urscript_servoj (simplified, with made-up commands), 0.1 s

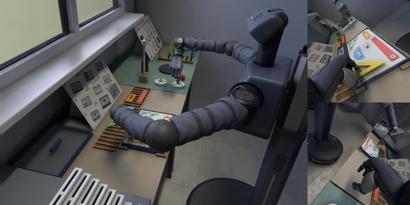R joints 79 54 -77 78 120 -89 -85, 520 -280 112, 0 0 -100, -34 94 0, 22, tips 15 21 124, 15 72 126, 6 43 74, -10 40 66, -22 39 60. L joints 96 65 -113 99 124 -48 -59, 494 262 53, -2 -2 -100, -26 96 -1, 2, tips 15 -34 125, 16 -59 125, 7 -44 67, -9 -40 59, -21 -37 55. Torso joints 554. Base. Camera -28 1054 816, 40 -75 -52, -87 -49 3
right: servoj([1.3727, 0.9401, -1.3459, 1.3681, 2.0890, -1.5600, -1.4916])
right: rq_move(198)
right: set_thumb([0.015, 0.021, 0.124])
right: set_index([0.015, 0.072, 0.126])
right: set_middle([0.006, 0.043, 0.074])
right: set_ring([-0.010, 0.040, 0.066])
right: set_little([-0.022, 0.039, 0.060])
left: servoj([1.6741, 1.1293, -1.9776, 1.7236, 2.1609, -0.8340, -1.0217])
left: rq_move(249)
left: set_thumb([0.015, -0.034, 0.125])
left: set_index([0.016, -0.059, 0.125])
left: set_middle([0.007, -0.044, 0.067])
left: set_ring([-0.009, -0.040, 0.059])
left: set_little([-0.021, -0.037, 0.055])
set_torso([0.554])
set_base([0.000, 0.000, 0.0000])

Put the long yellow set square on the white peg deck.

right: servoj([1.3728, 0.9402, -1.3459, 1.3691, 2.0889, -1.5598, -1.4908])
right: set_middle([0.006, 0.044, 0.074])
right: set_ring([-0.010, 0.041, 0.065])
right: set_little([-0.021, 0.039, 0.059])
left: servoj([1.6720, 1.1175, -1.9854, 1.7166, 2.1475, -0.8369, -1.0002])
left: rq_move(255)
left: set_thumb([0.016, -0.040, 0.123])
left: set_index([0.017, -0.053, 0.123])
left: set_middle([0.006, -0.044, 0.066])
left: set_little([-0.021, -0.037, 0.056])
